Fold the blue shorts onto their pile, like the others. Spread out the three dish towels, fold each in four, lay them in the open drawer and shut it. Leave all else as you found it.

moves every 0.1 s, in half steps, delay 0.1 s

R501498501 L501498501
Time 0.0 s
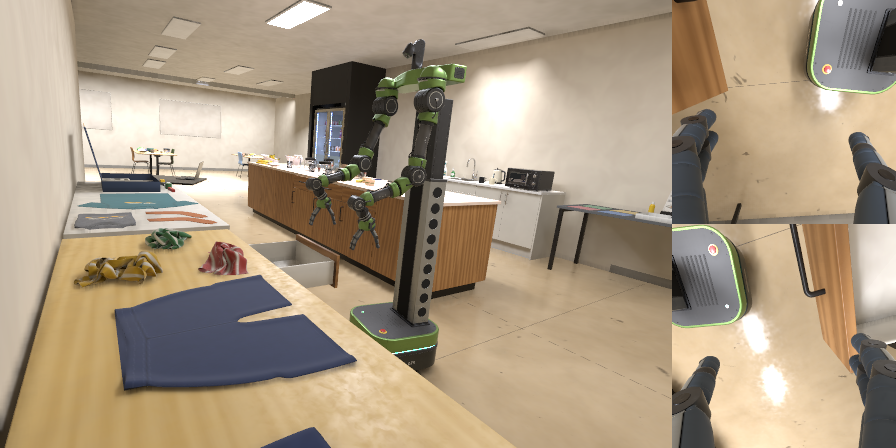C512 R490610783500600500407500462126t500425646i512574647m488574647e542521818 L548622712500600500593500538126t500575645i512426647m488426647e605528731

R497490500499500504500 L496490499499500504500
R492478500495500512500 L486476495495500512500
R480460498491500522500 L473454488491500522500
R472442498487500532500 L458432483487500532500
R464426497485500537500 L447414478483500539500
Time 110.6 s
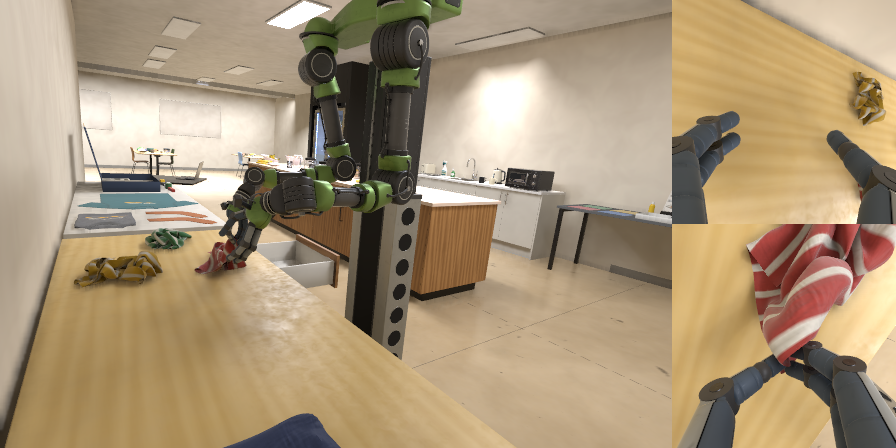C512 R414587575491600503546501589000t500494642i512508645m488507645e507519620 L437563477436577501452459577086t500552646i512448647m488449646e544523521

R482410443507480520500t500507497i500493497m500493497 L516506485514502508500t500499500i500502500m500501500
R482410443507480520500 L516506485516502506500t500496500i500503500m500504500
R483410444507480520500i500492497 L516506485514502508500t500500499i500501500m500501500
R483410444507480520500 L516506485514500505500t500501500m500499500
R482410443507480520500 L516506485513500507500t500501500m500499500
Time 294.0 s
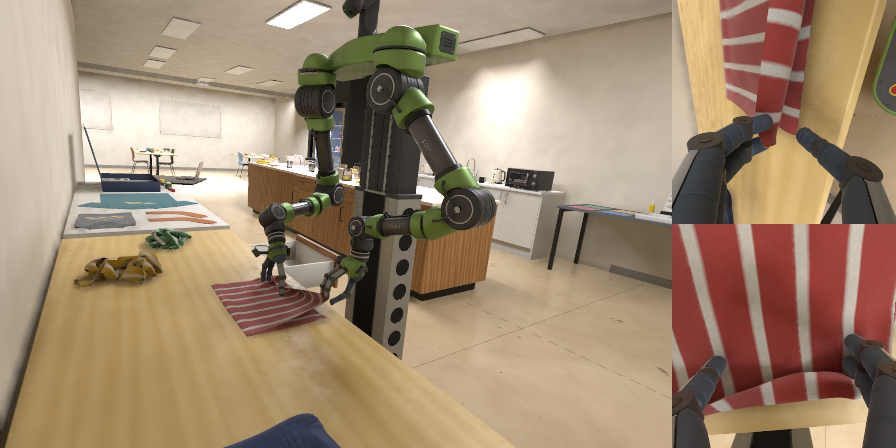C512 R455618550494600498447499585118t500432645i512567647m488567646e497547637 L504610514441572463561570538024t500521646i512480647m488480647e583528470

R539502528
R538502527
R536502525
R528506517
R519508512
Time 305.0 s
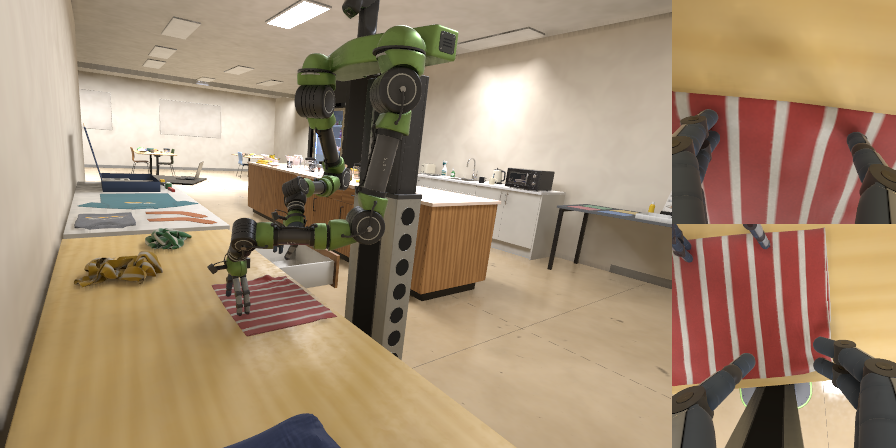C512 R460592561473595485447499585058t500462646i512537646m488537646e504533662 L431619515500600499447501585126t500573645i512428646m488428647e525552514

L484500488
L484500488
L484500488
L488498492
hold
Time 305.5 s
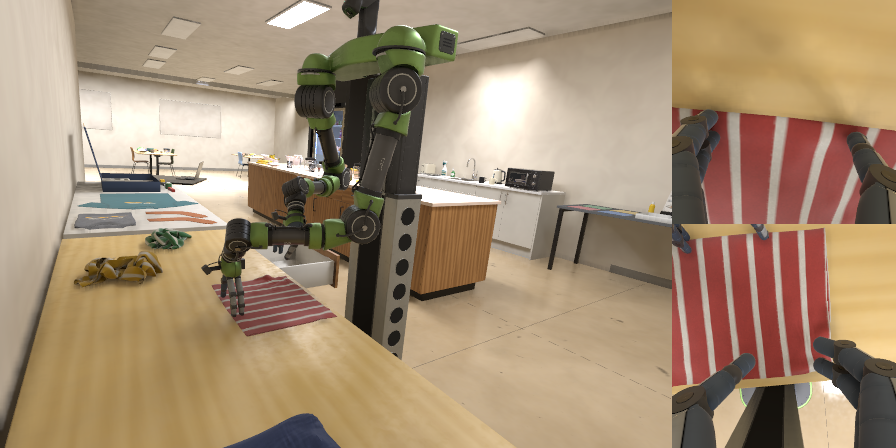C512 R460592561473595485447499585058t500462646i512537646m488537646e504533662 L427619513500600499447501585126t500573645i512428646m488428647e521551513

hold
hold
hold
L509492505
L517488511
L532488518
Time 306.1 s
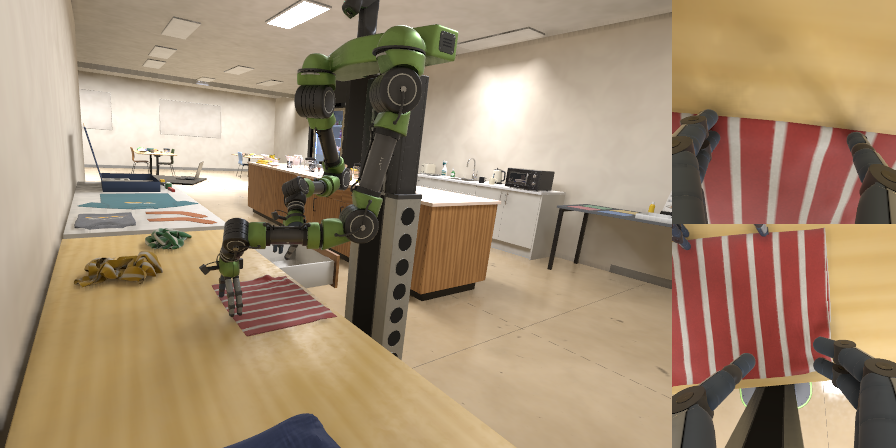C512 R460592561473595485447499585058t500462646i512537646m488537646e504533662 L427619513500600499447501585126t500573645i512428646m488428647e520551513

L541494524
L544500526
L539504525
L528510517
L513512509
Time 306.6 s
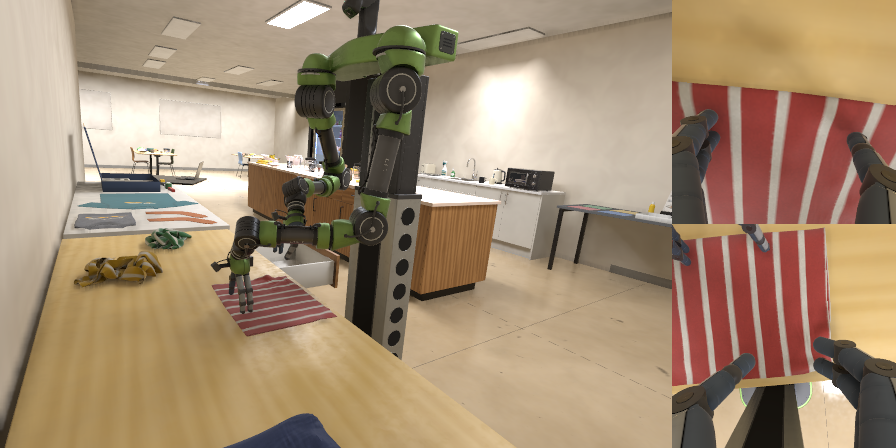C512 R461592561473595485447499585058t500462646i512537646m488537646e504533662 L435618517500600499447501585126t500573645i512428646m488428647e529553515

L500512500
L490506493
L484502488
L482500487
L482500487
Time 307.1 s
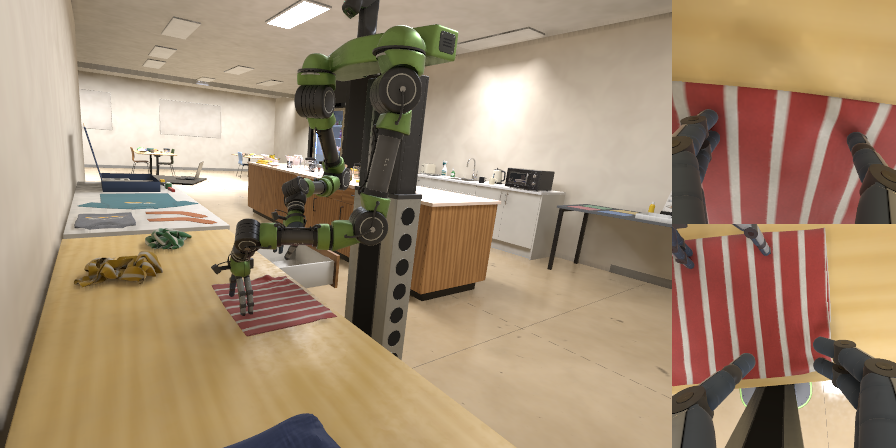C512 R460592561473595485447499585058t500462646i512537646m488537646e504533662 L434620517500600499447501585126t500573645i512428646m488428647e528553515

L482498487
L487498491
hold
hold
hold
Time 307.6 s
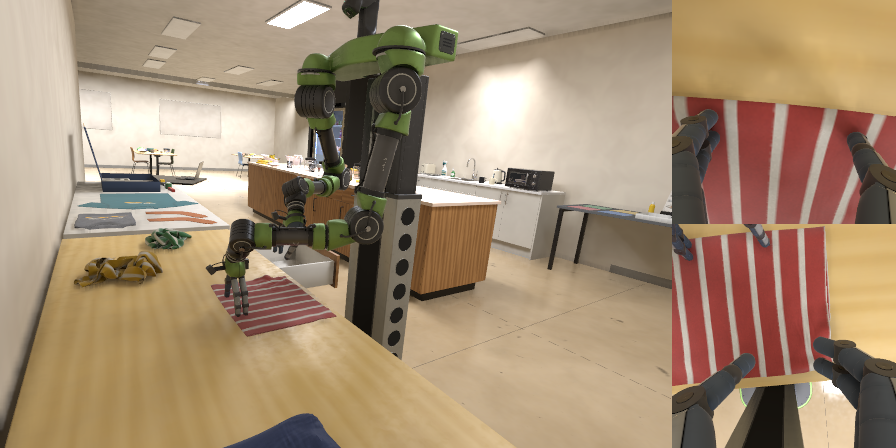C512 R460592561473595485447499585058t500462646i512537646m488537646e504533662 L431620515500600499447501585126t500573645i512428646m488428647e524552514

hold
hold
hold
L500500500
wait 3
L500500500
L499502499
L494502495
L487500491
L482500487
L481500485500500500500
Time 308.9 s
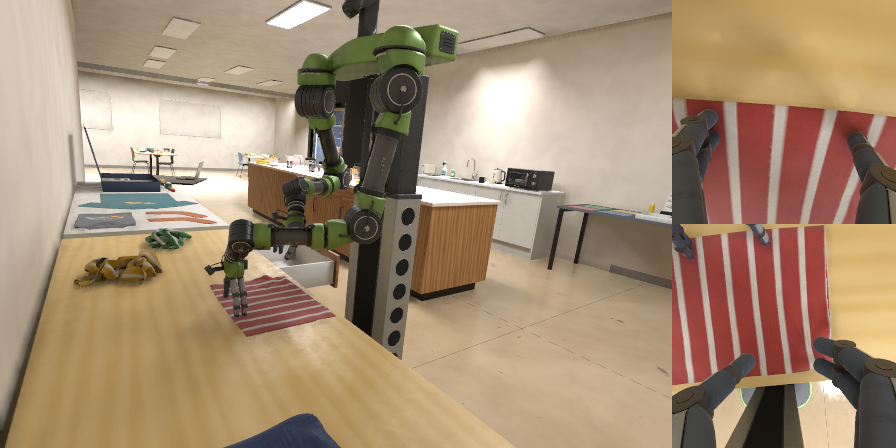C512 R461592561473595485447499585058t500462646i512537646m488537646e504533662 L430620514500600499447501585126t500574645i512428646m488428647e523552514

L482500487
L482500487t500499500
L488500492
hold
hold
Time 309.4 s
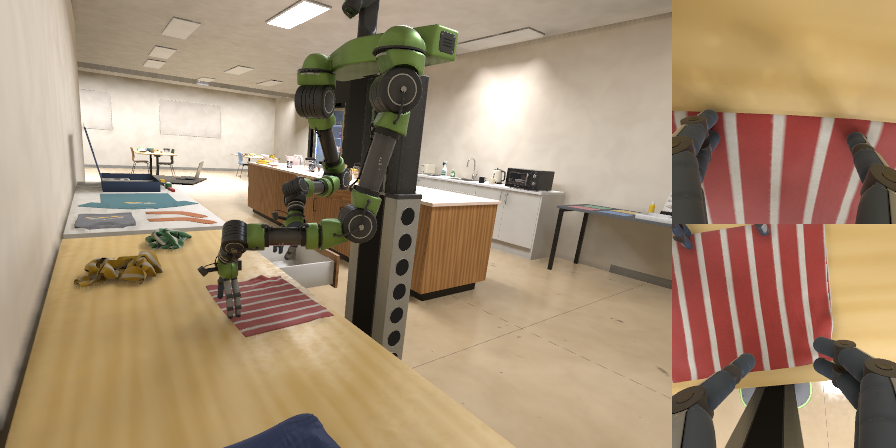C512 R460592561473595485447499585058t500462646i512537646m488537646e504533662 L426620512500600499447501585126t500573645i512428646m488428647e519551512

hold
R500502503 L501490499499500501500t500498500i500501500m500501500
R500504506501500499500t500501500i500499500m500499500 L503480500499500504500t500493503i500505502m500505502
R498508511503500497500 L506466500497500506500t500482505i500514504m500513504
R496512513504500496500 L514456499496500507500t500479504i500516504m500516504
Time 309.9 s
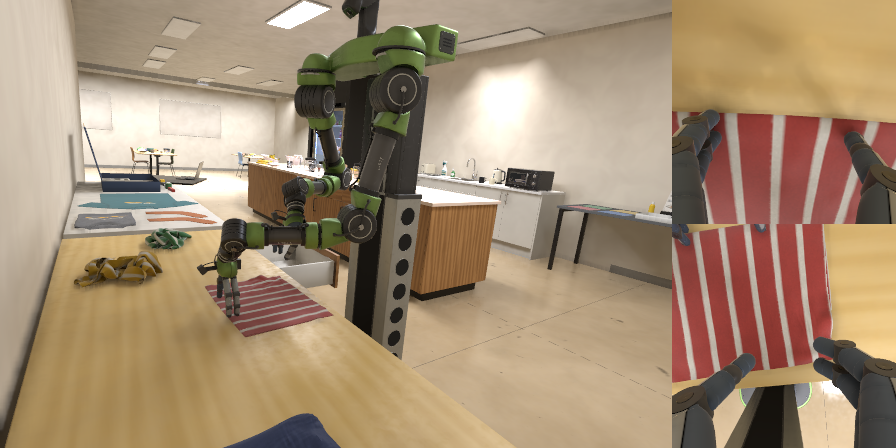C512 R460592561473595485447498585057t500463646i512537646m488537646e505533662 L425619512499600499447500585121t500569647i512430647m488430648e519551512

R494514519505498494500i500499500 L535454500495500509500t500503497i500499498m500499498
R492516520504498493500t500501500 L558460499t500508496i500499497m500499497
R491516524505498491500t500504499i500497500m500497500 L579468499496498507500t500507497i500496497m500495497
R491516524504498493500t500501500i500499500m500499500 L591474499t500495499i500504499m500504499
R491516524505498494500t500504500i500497500m500497500 L596476499497498506500t500497499i500503499m500503499
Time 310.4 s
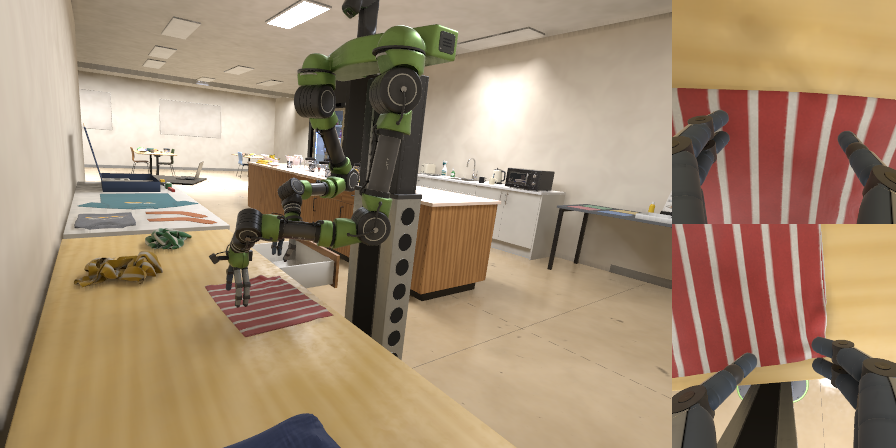C512 R458595566478597488446499584053t500465645i512535646m488535647e515533654 L436610511494600496446500584107t500562646i512438647m488437647e533553515

R491516524505498494500t500501500i500499500m500499500 L599478499t500494499i500507499m500507499
R488516525507498493500t500499500 L600478500496500504500i500504500m500509500
R488516525505498491500t500499500 L600478500t500492500i500508500
R488516525505498491500 L599478499496498504500i500506500m500505500
R490518526504498493500 L599478499t500491500i500508500m500508500
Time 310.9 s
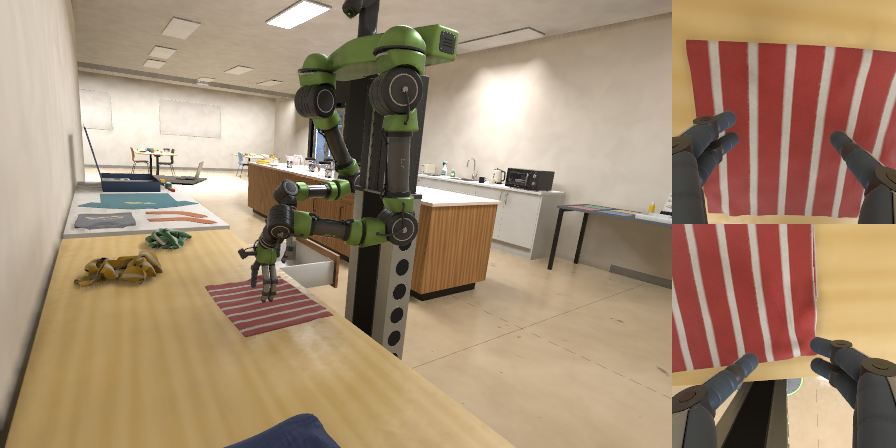C512 R456599571483598491445498583052t500465645i512534647m488534647e522534645 L455606511491599494446500584088t500553645i512448646m488448647e554552520

R488518525505498494500i500499500m500499500 L599478499496498504500t500495500m500504500
R488518525505498494500 L599482499t500495500i500505500m500505500
R490520520507498493500t500504500i500497500m500497500 L593494502499500499500t500495500i500505500m500505500
R492526517507498490500t500501500i500499500m500499500 L588510505501498496500t500495500i500505500m500509500
R495530514507498490500t500504500i500497500m500497500 L582522508502498491500t500495500i500505500m500505500
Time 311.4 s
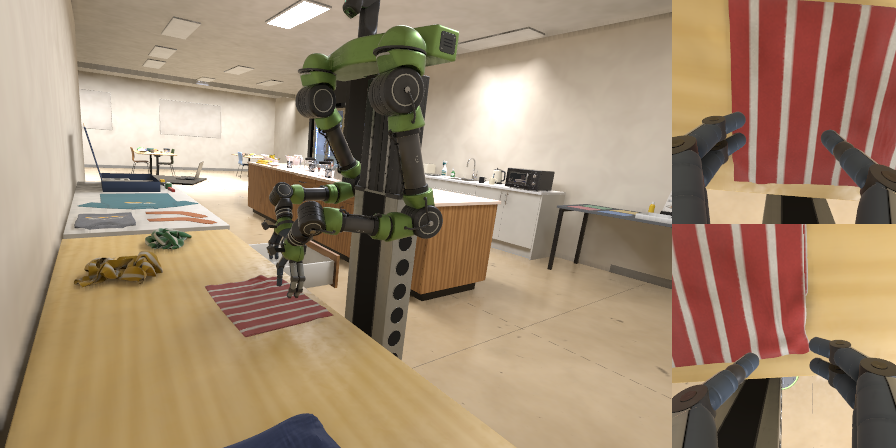C512 R455602575487599493444498583048t500467645i512532647m488533647e525536637 L472603510489599493445500584073t500545645i512455646m488455647e568548526

R493532513508498491500t500499500i500499500m500499500 L582528508504498490500t500495500i500505500m500505500
R495532512508498491500t500499500 L581528509505498488500t500495500i500505500m500505500
R493532510508498491500t500499500 L581530509505498488500t500495500i500505500m500505500
R495532512508498491500 L581530509505498488500t500495500i500505500m500505500
R495530512507498493500 L580528508505500488500t500495500i500505500m500505500
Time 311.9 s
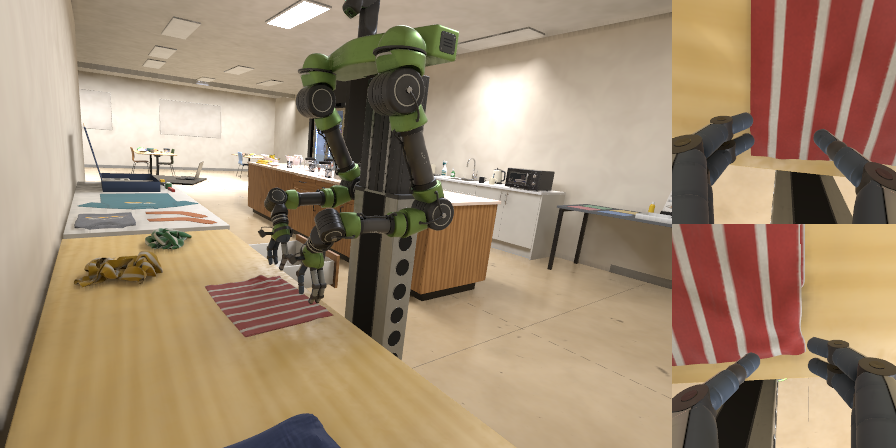C512 R454608577494600498442498582047t500467645i512531647m488531647e523539632 L488609512495600495444501583058t500538645i512462646m488463647e578542533

R495526512507498493500 L570524507t500495500i500505500m500505500
R495522509 L554520506504500493500i500505500
R496514504 L534512504t500493499i500506499m500506499
Lt500499500i500502500m500501500
hold
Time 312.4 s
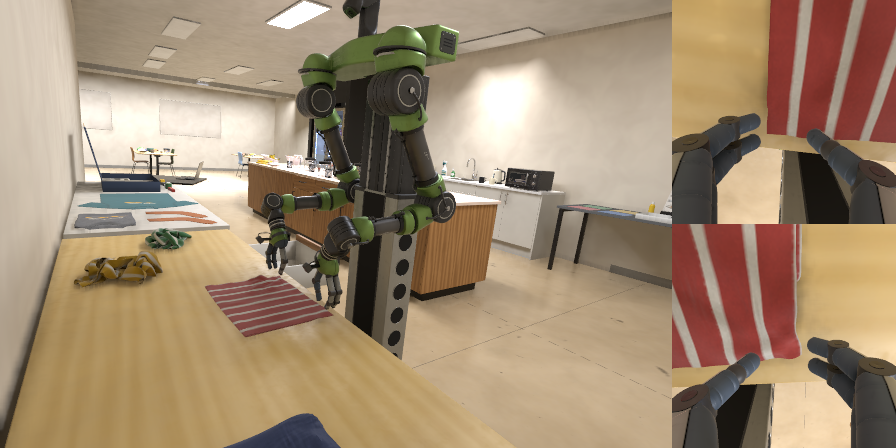C512 R453613579498600502441497581047t500467645i512531647m488531647e521541629 L500613513501600498444502583043t500530645i512469646m488470646e582538542

hold
R500500500
hold
hold
hold
L499500499
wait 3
R500518506 L503520500
R499534510 L507536498
R499540510 L508542500
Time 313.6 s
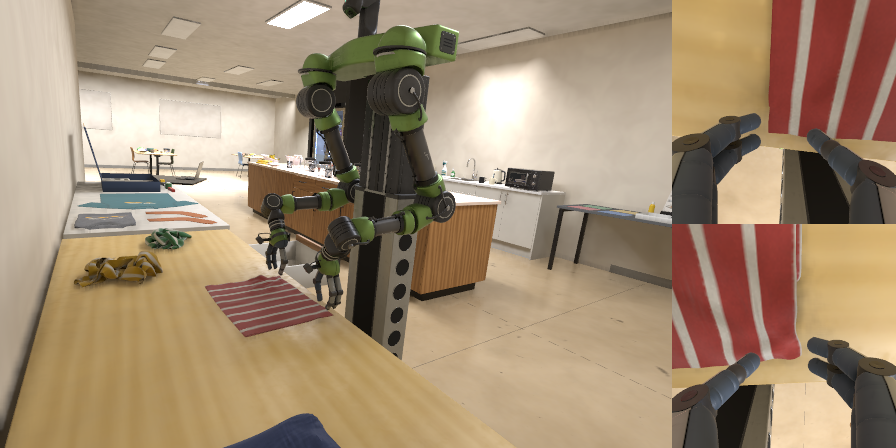C512 R453614579498600502441497581047t500467645i512531647m488531647e520541629 L501613513501600498444502583045t500532645i512469646m488469647e582538542

R499534507 L506536500
R500526503 L503528500
R500522500 L500522500
R500516500 L500514500
hold
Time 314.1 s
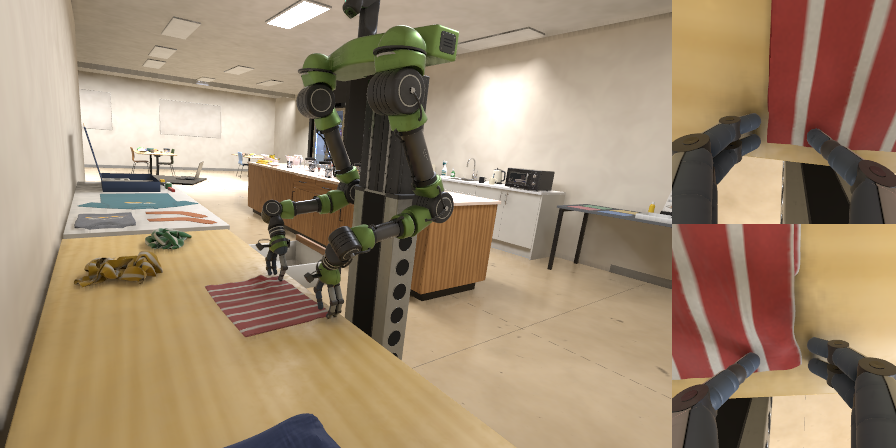C512 R453620581498600501441497581047t500467645i512531647m488531647e520541627 L502620513501600498444502583045t500531645i512469646m488469647e581539543

R499508501501500499500
hold
R499508501 Lt500502501
Rt500500501
Rt500502501i500498500m500498500 Lm500501500
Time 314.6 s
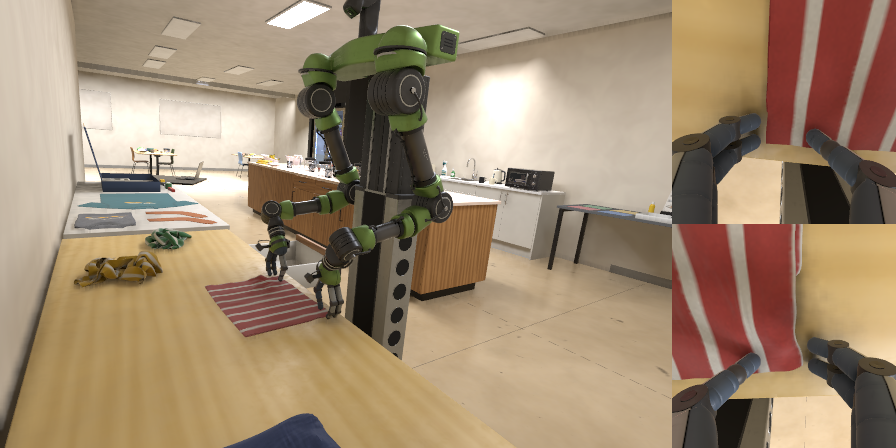C512 R453620581499600501441499581046t500468645i512531647m488531647e520542626 L501620513500600499444501583044t500531645i512469646m488469647e580539543

R501508499t500506499i500494499m500494499 L500508500t500497500i500503499m500504499
Rt500515496i500488497m500488497 L499508501t500491499i500507499m500508499
R503508497t500525492i500481495m500481495 L497508503t500482496i500514497m500514497
R503506497t500525491i500481494m500480494 L499508504t500480494i500515496m500515496
R503502497503498503500t500516495i500488497m500488497 L500508503t500500501i500499501m500500501
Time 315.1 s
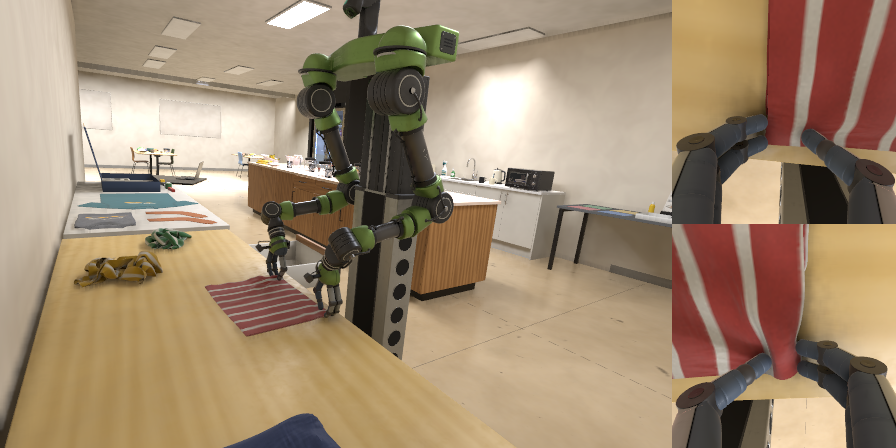C512 R453621580499600501441499581018t500482641i512516643m488516643e520542627 L501620513500600499444501583027t500523643i512478645m488480645e581539542

R503500497t500505501i500497501m500497501 L499504504497500497500t500499501i500501501m500502501
R504500496t500497504i500503503m500503503 L499502504t500510505i500494503m500493503
R504500496t500496504i500503503m500504503 L497504506m500496502
R504500496t500494503i500504502m500504502 L497506506t500503502i500500501m500500501
R504502496t500492503i500505502m500506502 L497508506499500499500t500503502i500503500m500501500
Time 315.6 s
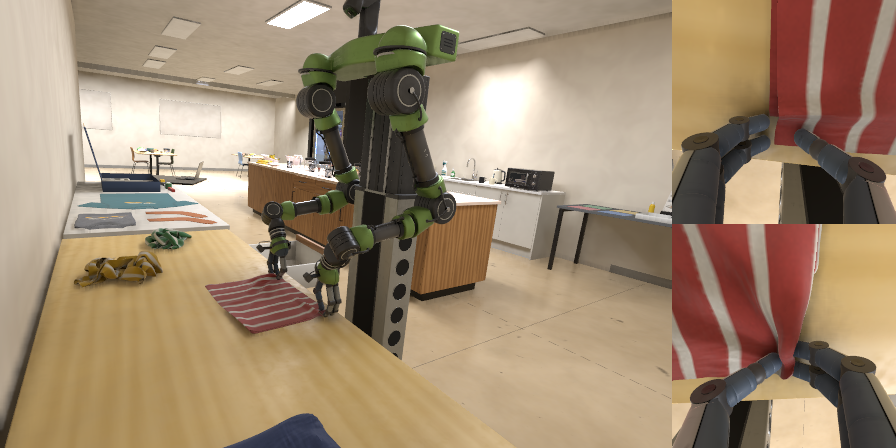C512 R454621579498600502441497580006t500489642i512513644m488512644e519542629 L501620514501600498444502583023t500519643i512477646m488479646e582539540

R504502496501502501500t500491503i500506502m500507502 L497508506t500500501m500503499
R504504496t500493503i500504502m500504502 L497508506t500494499i500507498m500509498
R504504496t500493504i500503502m500503502 L497506506499500499500t500487495i500513495m500515495
R504506496t500498501i500499500m500499500 L497506506497500497500t500481491i500518493m500519493
R505506494503500500500t500507498i500492498m500492498 L496504504t500483492i500516494m500516494
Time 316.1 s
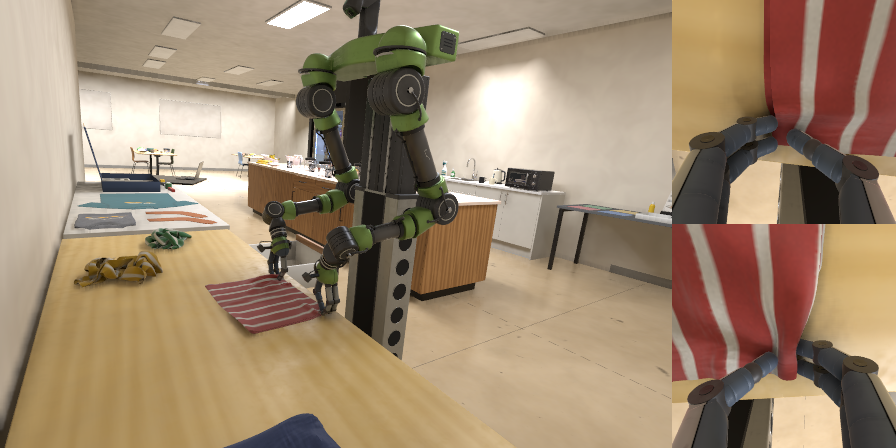C512 R455620578497600503441496581015t500485644i512517646m488518646e519541631 L500621515501600497444503583002t500508640i512488643m488490643e583539538

Rt500515494i500485495m500485495 L496500504t500489496i500510497
R504506493t500521489i500480492m500481492 L496500504499500499500t500494499i500506499m500506499
R503502494501500501500t500517491i500484493m500484493 L497500506t500492497i500507498m500508497
R503502494t500515493i500485494m500487495 L496500507t500489495i500510496m500512496
R504502496t500514493i500486494m500487495 L496502507t500488494i500511495m500513495
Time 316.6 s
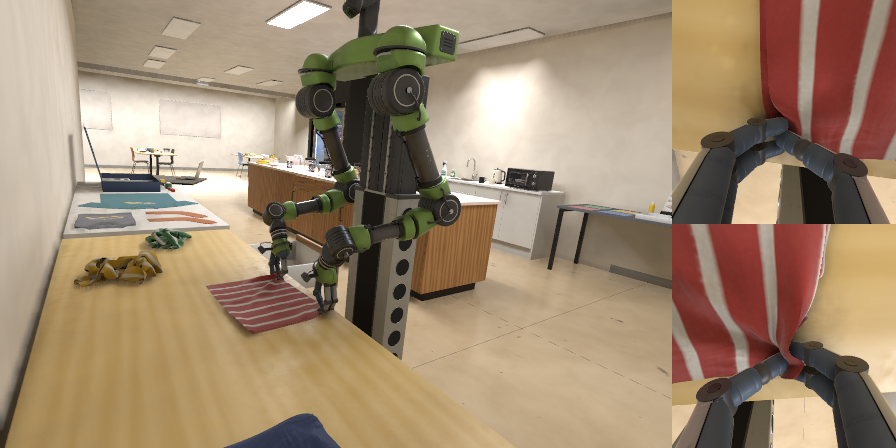C512 R455621577497600504441495581000t500496640i512507643m488507643e517541633 L499621516502600496444505583000t500501639i512495642m488496642e584539535

R504502496t500515492 L496502504i500512495
R504504496i500485493m500486493 L496504504t500488493m500513494
Lt500487493i500512495
Lm500513494
Li500512494
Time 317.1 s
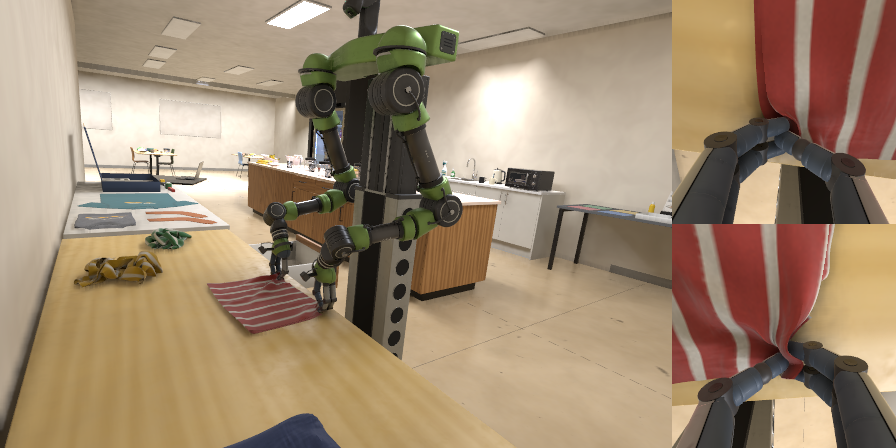C512 R456621577496600504441495581000t500496640i512507644m488506643e517541634 L499621517502600495444505583000t500500639i512496643m488497643e584539533

Li500513494m500514494
hold
Lt500487492
Lt500486492
Lm500514493
L500502500i500513493
R499498499 L499494499
R499490499 L499484499
R497482497 L496474499
R497478497t500516491i500485493 L496466499
R497476497 L496466499
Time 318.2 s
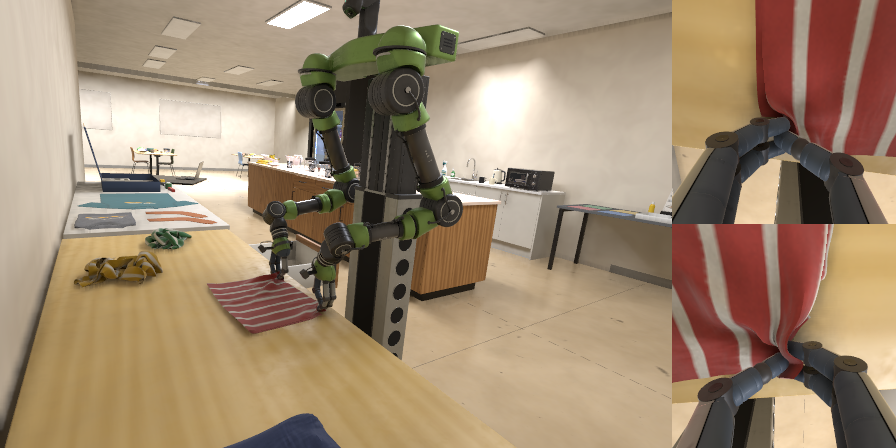C512 R456620576497600504441495581000t500496640i512507644m488506643e517541634 L498619517502600496444505583000t500499639i512497643m488498643e585539533

R497478497 L497466497t500508506i500497503m500497503
R499484499 L499476499t500507506i500498503m500499503
Lt500504504i500500502
Lt500500503i500503501m500504501
Lt500497498i500504498m500505498
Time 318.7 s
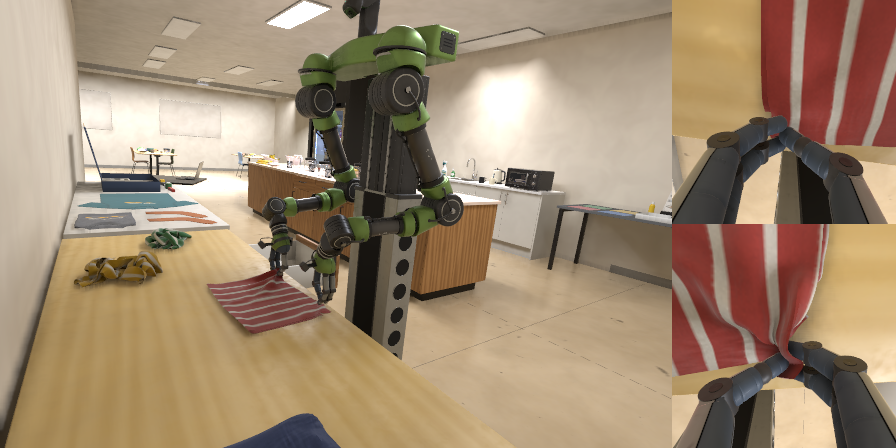C512 R456616576497600504441495581000t500496640i512507644m488506643e517541635 L498613517502600496444505583000t500504645i512495647m488496647e585539533

Lt500499500i500502499m500501499
Lt500501500i500501499m500500499
Lt500499500i500502500m500501499
Lt500499500
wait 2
Lt500501500i500502499m500501499
Lt500501500
Lt500499500
Li500502499m500502499
hold
Lm500501500
Lt500500499
Lt500501500
Lt500499500
Lm500502499
Lt500499500
Lm500501499
Lt500501500
Lt500500499
hold
Lt500499500m500502499
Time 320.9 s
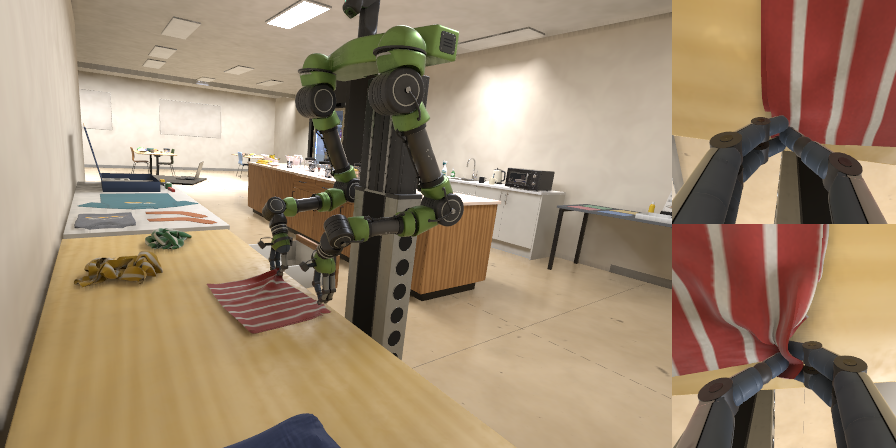C512 R455616576497600504441495581000t500496640i512507644m488506643e517541635 L498613517502600496444505583000t500504645i512496647m488496647e585539533

Lt500498500i500503499
Lm500502499
Li500502499
Lt500499500m500501500
Lt500501500i500501499
L499500501t500503500i500498500m500498500
R501500499 L500502503t500508501i500494500m500493500
R503500497 L499502504t500510501i500491500m500491500
L497504506501500501500i500493500
R501502496 L497504506t500508500i500492500m500492500
R501502496 L497504506t500506500i500494500m500494500
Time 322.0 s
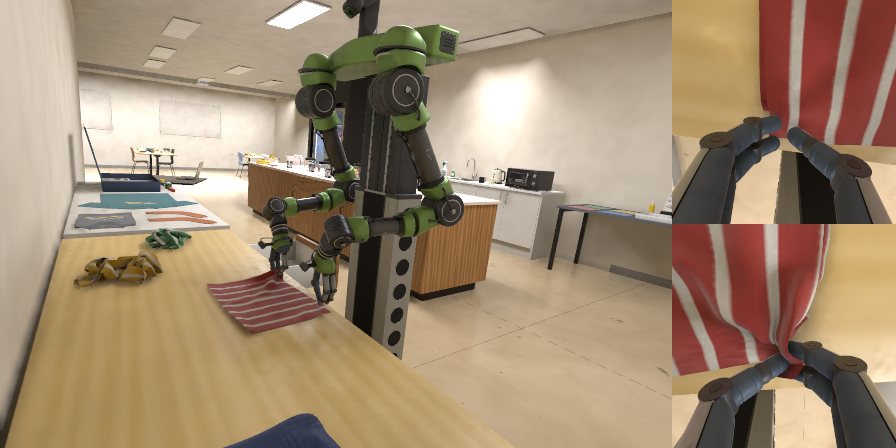C512 R456616576497600504441495581000t500496640i512507644m488506643e517541635 L498614517502600496444505583008t500513646i512488647m488488647e586539532

R503502494 L499504507t500508500i500492500m500492500
L499504507503500500500i500494500m500494500
R504500496 L499504507t500507500i500492500m500492500
L497504506t500506500i500494500m500494500
R501500496 L496504507t500507500i500493500m500493500
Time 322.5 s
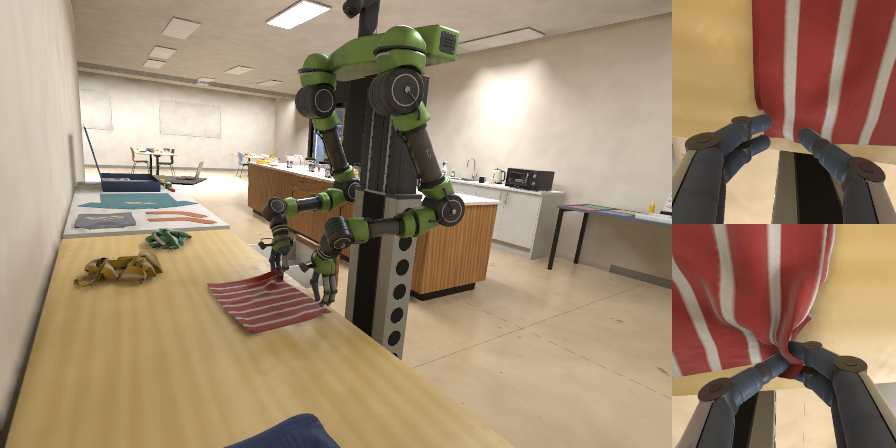C512 R456617575497600504441495581000t500496640i512507644m488506643e516541636 L497615519502600497444504583030t500524646i512477647m488477647e586539531

R501502496 L496502507501500501500t500506500i500494500m500494500
R501502496 L497502506t500505500i500495500m500495500
hold
Li500498500
hold
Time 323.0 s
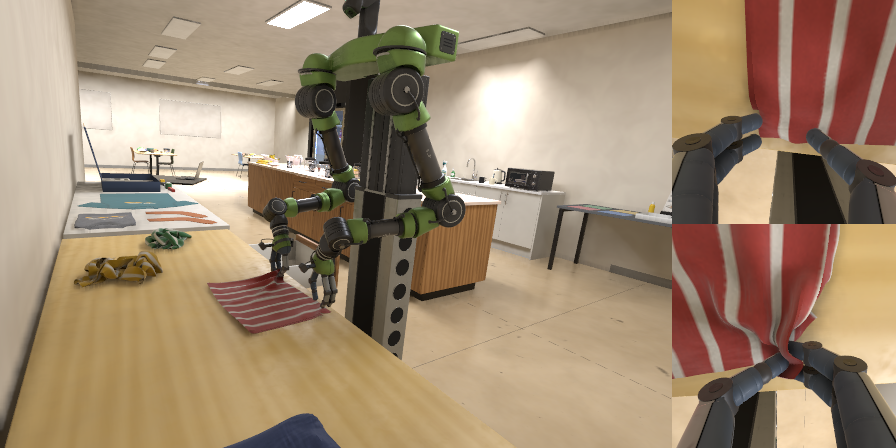C512 R457617574497600504441495581000t500496640i512507644m488506643e515541637 L497615520501600498444503583045t500532646i512469647m488470647e586539530

hold
L500514511
L502526521
L502534521
L502530513
L500520506
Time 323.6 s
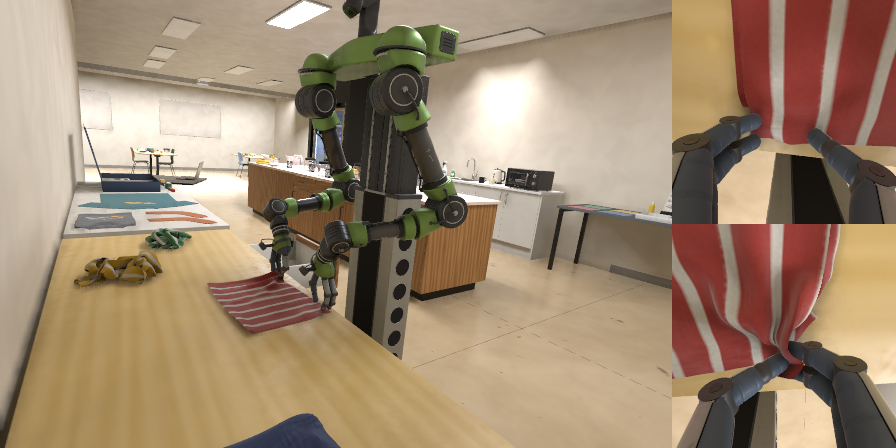C512 R457617574497600504441495581000t500496640i512507644m488506643e515541637 L497619523502600498444503583045t500532646i512469647m488470647e587539526

hold
Lt500501500
hold
Lt500503501
Lt500503501
Lt500501501i500501500m500501500
Lt500497499i500503499m500504499
L500506500t500492498i500507498m500508498
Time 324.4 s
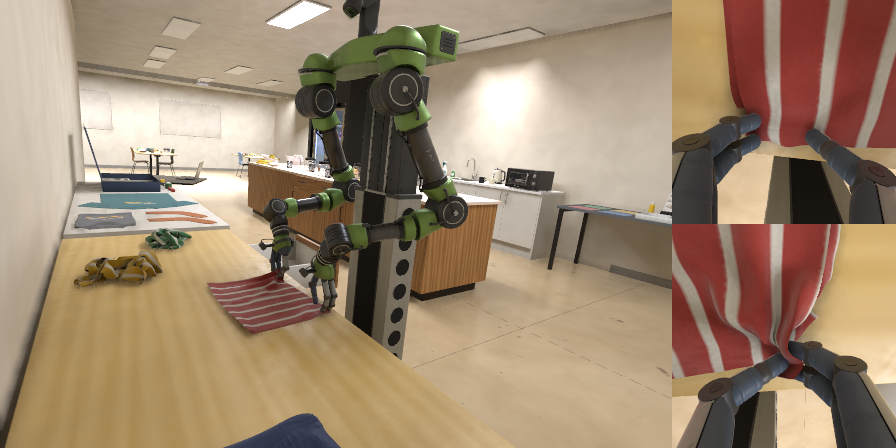C512 R457617574497600504441495581000t500496640i512507644m488506643e515541637 L497620523501600498444502583044t500530645i512469647m488469647e587539527

L499506501t500484496i500513497m500513497
Lt500477492i500518495m500517495
L499502501t500479492i500517495m500517495
L497500503499500499500t500489497i500511498m500510498
Lt500500503i500503501m500503501
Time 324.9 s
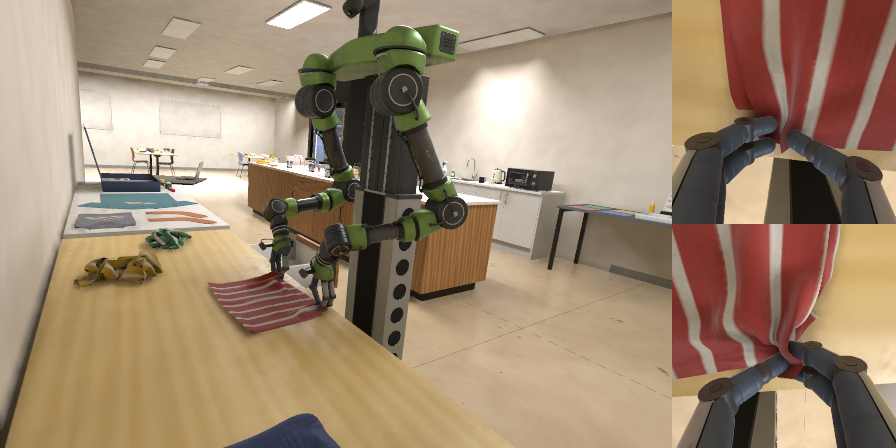C512 R457617574497600504441495581000t500496640i512507644m488506643e515541637 L497621523501600498444502583003t500508638i512487642m488488642e587539525

L496500504t500504504i500499502m500499502
Lt500506504i500497502m500497502
L497500503t500509504i500494503m500493503
L499500504499500499500t500511504i500492503m500492503
L499500504t500508504i500494503m500494503
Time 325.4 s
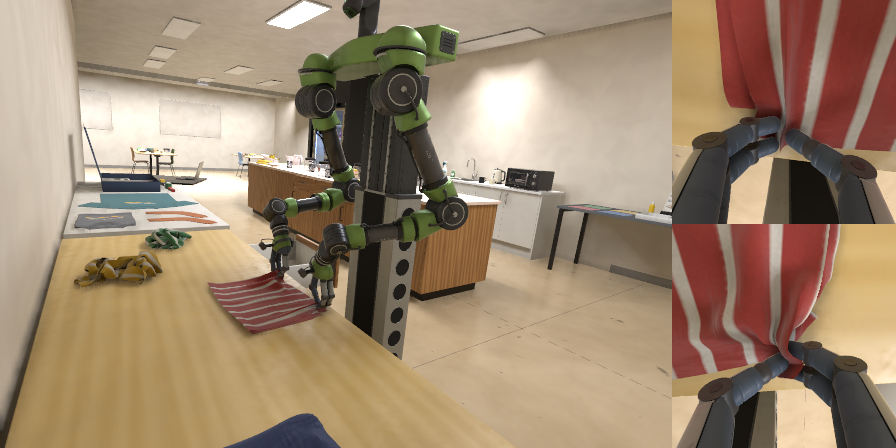C512 R457617574497600504441495581000t500496640i512507644m488506643e515541637 L496621524502600497444503583009t500513643i512486644m488486645e586539523

L499502504t500507503i500496502m500496502
L497504503499500499500t500503502i500500501m500500501
L497504503t500496499i500505499m500505499
L497506503499500499500t500488495i500511496m500512496
L497506503499500499500t500479490i500518493m500518493
